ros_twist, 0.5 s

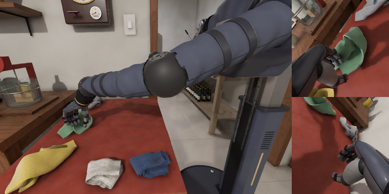R 455 -245 908, 0 -9 -100, 100 0 0, 40, tips 15 20 125, 21 74 126, 4 75 126, -12 75 121, -28 76 110. L 707 16 847, 6 -3 -100, -88 47 -6, 30, tips 15 -24 124, 21 -69 125, 4 -69 125, -12 -70 122, -28 -72 109. Base. Camera 417 548 1161, -1 -94 -35, -100 2 -3

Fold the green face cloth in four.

right_twist: {linear: {x: -0.005, y: -0.008, z: -0.001}, angular: {x: 0.00, y: 0.00, z: 0.00}}
right_gripper: {position: 0.040}
right_thumb: {thumb_x: 0.000, thumb_y: 0.000, thumb_z: 0.000}
right_index: {index_x: 0.000, index_y: 0.000, index_z: 0.000}
right_middle: {middle_x: 0.000, middle_y: 0.000, middle_z: 0.000}
right_ring: {ring_x: 0.000, ring_y: 0.000, ring_z: 0.000}
right_little: {little_x: 0.000, little_y: 0.000, little_z: 0.000}
left_twist: {linear: {x: 0.003, y: -0.005, z: -0.041}, angular: {x: 0.00, y: 0.00, z: 0.00}}
left_gripper: {position: 0.030}
left_thumb: {thumb_x: 0.000, thumb_y: 0.000, thumb_z: 0.000}
left_index: {index_x: 0.000, index_y: 0.000, index_z: 0.000}
left_middle: {middle_x: 0.000, middle_y: 0.000, middle_z: 0.000}
left_ring: {ring_x: 0.000, ring_y: 0.000, ring_z: 0.000}
left_little: {little_x: 0.000, little_y: 0.000, little_z: 0.000}
cmd_vel: {linear: {x: 0.000, y: 0.000}, angular: {z: 0.000}}
